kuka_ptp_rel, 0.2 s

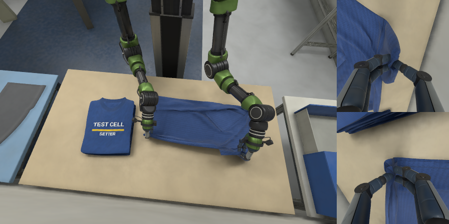R joints -27 0 100 -27 -53 -146, 543 -48 62, 23 0 -97, -97 0 -23, 0, tips 0 -8 143, 12 9 145, -12 9 145. L joints 29 12 100 28 -63 148, 607 437 159, 29 0 -96, 96 -2 29, 1, tips 0 8 142, 12 -11 145, -12 -10 145. Torso joints 673. Base. Camera 770 87 942, -39 -4 -92, -13 99 1

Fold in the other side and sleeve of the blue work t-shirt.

R: PTP_REL {A1 -0.93, A2 -1.78, A3 1.26, A4 -2.34, A5 1.47, A6 2.20}
L: PTP_REL {A1 2.48, A2 -4.34, A3 5.92, A4 2.40, A5 -1.00, A6 -1.81}
L: GRIP(0.0)
